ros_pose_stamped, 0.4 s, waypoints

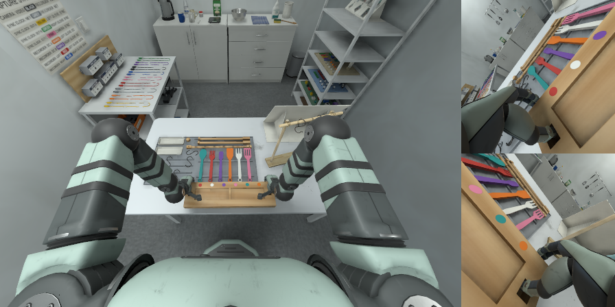R 437 -189 64, -2 0 -100, 100 1 -2, 46, tips 13 12 105, 20 70 105, 5 70 105, -8 36 47. L 431 201 66, -1 1 -100, -100 -1 1, 46, tips 13 -12 105, 20 -71 105, 6 -71 105, -9 -36 47. Base. Head 0 55. Camera 129 0 807, 57 0 -82, 0 -100 0
right_pose: {position: {x: 0.4373, y: -0.1890, z: 0.0639}, orientation: {x: -0.703, y: -0.711, z: 0.007, w: 0.005}}
right_gripper: {position: 0.0457}
right_thumb: {thumb_x: 0.0130, thumb_y: 0.0116, thumb_z: 0.1047}
right_index: {index_x: 0.0201, index_y: 0.0698, index_z: 0.1051}
right_middle: {middle_x: 0.0054, middle_y: 0.0700, middle_z: 0.1050}
right_ring: {ring_x: -0.0082, ring_y: 0.0358, ring_z: 0.0471}
left_pose: {position: {x: 0.4306, y: 0.2013, z: 0.0657}, orientation: {x: -0.710, y: 0.704, z: 0.006, w: 0.002}}
left_gripper: {position: 0.0458}
left_thumb: {thumb_x: 0.0133, thumb_y: -0.0122, thumb_z: 0.1046}
left_index: {index_x: 0.0200, index_y: -0.0706, index_z: 0.1052}
left_middle: {middle_x: 0.0057, middle_y: -0.0705, middle_z: 0.1051}
left_ring: {ring_x: -0.0086, ring_y: -0.0362, ring_z: 0.0468}
base: {forward: 0.0000, left: 0.0000, turn_left: 0.000}
head: {pan: 0.002, tilt: 0.960}

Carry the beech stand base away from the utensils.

right_pose: {position: {x: 0.4367, y: -0.1894, z: 0.0367}, orientation: {x: -0.707, y: -0.707, z: 0.008, w: 0.006}}
right_gripper: {position: 0.0313}
right_thumb: {thumb_x: 0.0151, thumb_y: 0.0429, thumb_z: 0.0957}
right_index: {index_x: 0.0187, index_y: 0.0538, index_z: 0.1026}
right_middle: {middle_x: 0.0044, middle_y: 0.0539, middle_z: 0.1013}
right_ring: {ring_x: -0.0081, ring_y: 0.0349, ring_z: 0.0479}
left_pose: {position: {x: 0.4313, y: 0.2008, z: 0.0381}, orientation: {x: -0.707, y: 0.707, z: 0.008, w: -0.003}}
left_gripper: {position: 0.0310}
left_thumb: {thumb_x: 0.0150, thumb_y: -0.0436, thumb_z: 0.0956}
left_index: {index_x: 0.0188, index_y: -0.0551, index_z: 0.1033}
left_middle: {middle_x: 0.0046, middle_y: -0.0533, middle_z: 0.1011}
left_ring: {ring_x: -0.0086, ring_y: -0.0358, ring_z: 0.0472}
base: {forward: 0.0001, left: 0.0000, turn_left: 0.000}
head: {pan: 0.016, tilt: 0.953}
